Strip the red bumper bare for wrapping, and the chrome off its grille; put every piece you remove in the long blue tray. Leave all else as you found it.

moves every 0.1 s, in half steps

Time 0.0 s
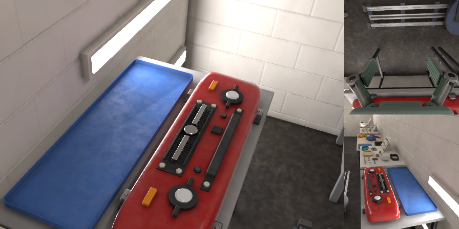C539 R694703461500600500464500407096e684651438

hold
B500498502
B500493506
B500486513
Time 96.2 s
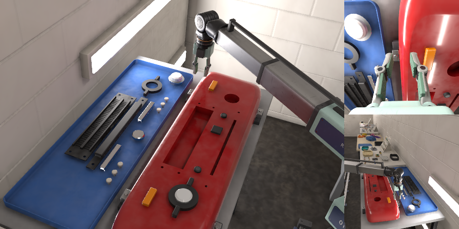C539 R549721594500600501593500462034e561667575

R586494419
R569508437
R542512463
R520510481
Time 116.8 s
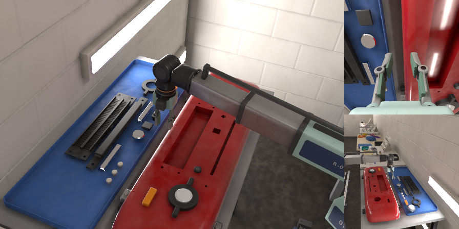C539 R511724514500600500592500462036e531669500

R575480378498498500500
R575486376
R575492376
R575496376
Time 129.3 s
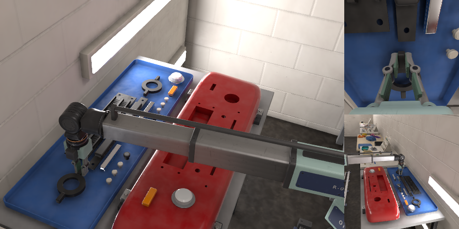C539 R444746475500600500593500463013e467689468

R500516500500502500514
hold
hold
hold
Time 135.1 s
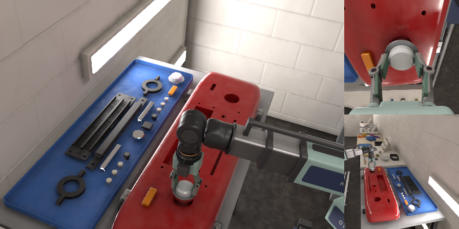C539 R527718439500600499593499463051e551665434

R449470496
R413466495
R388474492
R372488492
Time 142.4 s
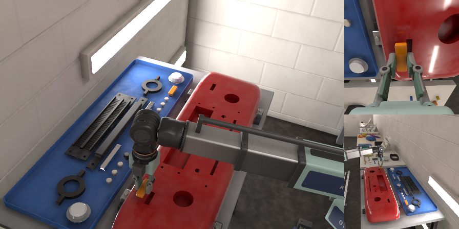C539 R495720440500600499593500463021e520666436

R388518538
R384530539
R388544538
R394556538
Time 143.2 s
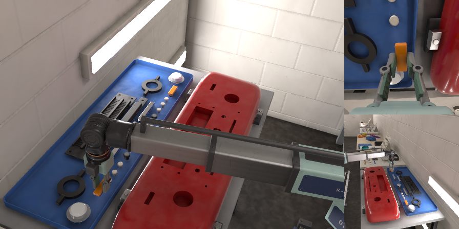C539 R463737451501600500593499462021e487680447

R485562506
R494542503
R498524500
R500512500500500500513
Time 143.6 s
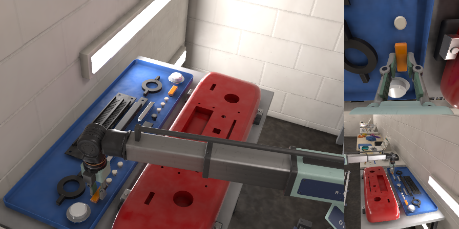C539 R461746452500600500592500462021e485688447

hold
hold
hold
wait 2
R500472500
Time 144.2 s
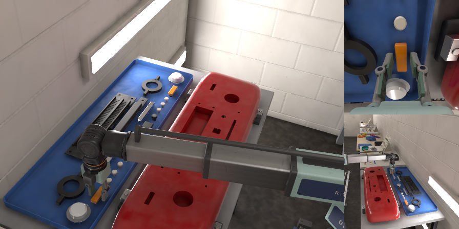C539 R461746452500600500592500462034e485688447

R500442500
R506402497
R513378494500500500540
R523362491500500500540
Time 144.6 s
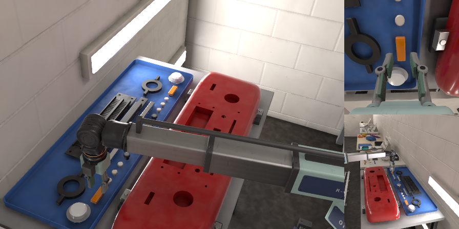C539 R461736452500600500592500462034e486677447

R531358488500500500540
R538360485500500500540
R540364483500500500523
R534382486
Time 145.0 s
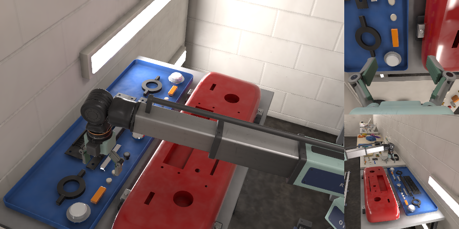C539 R466714450500600500592500462093e491657445

R523406491
R512442497
hold
R502492500
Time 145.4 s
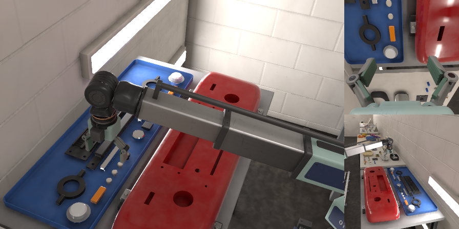C539 R470698448500600500592500462096e494646444

hold
hold
hold
R500500500
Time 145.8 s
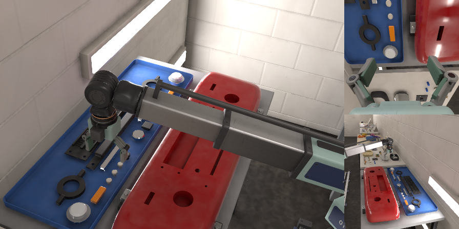C539 R470698448500600500592500462096e494646444

hold
hold
hold
hold
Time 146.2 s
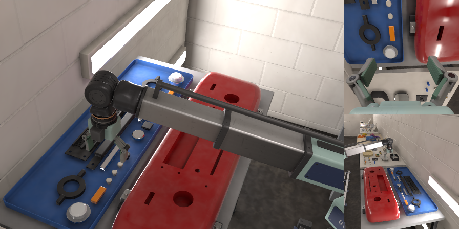C539 R470698448500600500592500462096e494646444

done
